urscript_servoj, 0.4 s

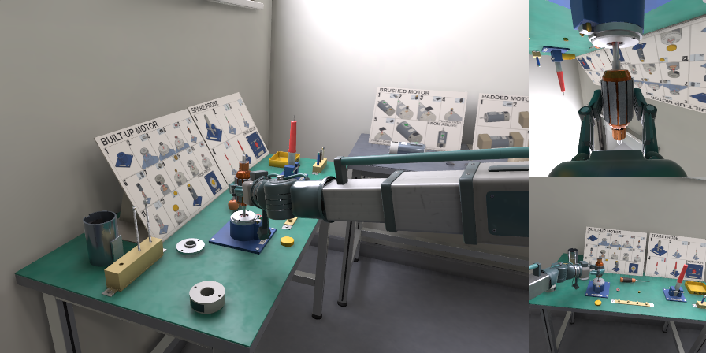R joints 14 76 90 89 -84 -31 92, 803 -306 143, 67 -70 -26, 72 69 0, 47. Torso joints 651. Base. Camera 452 498 500, 33 -88 -35, -93 -35 2
servoj([0.2398, 1.3215, 0.090, 0.089, -1.4674, -0.5496, 1.6130])
rq_move(130)
set_torso([0.651])
set_base([0.000, 0.000, 0.0000])

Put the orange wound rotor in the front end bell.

servoj([0.2403, 1.2873, 0.092, 0.092, -1.5241, -0.5468, 1.6786])
rq_move(156)
set_base([0.000, 0.000, 0.0001])
